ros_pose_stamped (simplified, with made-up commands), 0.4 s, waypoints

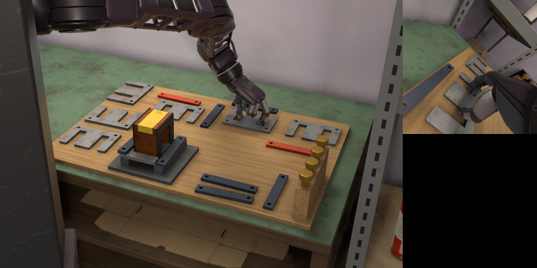R 420 -538 24, 0 0 -100, -54 -84 0, 34, tips 13 16 104, 20 63 105, 6 63 105, -8 34 49, -18 34 44. Base. Camera -756 -202 700, 85 -15 -51, -17 -98 1
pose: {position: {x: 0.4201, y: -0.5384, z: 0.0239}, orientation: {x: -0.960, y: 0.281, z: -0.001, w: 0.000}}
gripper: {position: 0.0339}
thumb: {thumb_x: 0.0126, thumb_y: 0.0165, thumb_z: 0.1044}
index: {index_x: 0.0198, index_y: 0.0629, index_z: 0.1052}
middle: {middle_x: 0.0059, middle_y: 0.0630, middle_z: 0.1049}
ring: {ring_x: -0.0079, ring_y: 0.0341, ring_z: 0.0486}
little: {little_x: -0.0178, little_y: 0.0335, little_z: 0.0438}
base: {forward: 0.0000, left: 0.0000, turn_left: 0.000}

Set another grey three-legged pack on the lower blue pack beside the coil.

pose: {position: {x: 0.4141, y: -0.5340, z: 0.0386}, orientation: {x: -0.967, y: 0.257, z: 0.002, w: 0.000}}
gripper: {position: 0.0194}
thumb: {thumb_x: 0.0167, thumb_y: 0.0546, thumb_z: 0.0891}
index: {index_x: 0.0181, index_y: 0.0454, index_z: 0.1009}
middle: {middle_x: 0.0049, middle_y: 0.0460, middle_z: 0.0989}
ring: {ring_x: -0.0089, ring_y: 0.0351, ring_z: 0.0478}
little: {little_x: -0.0175, little_y: 0.0336, little_z: 0.0435}
base: {forward: 0.0002, left: 0.0006, turn_left: 0.001}
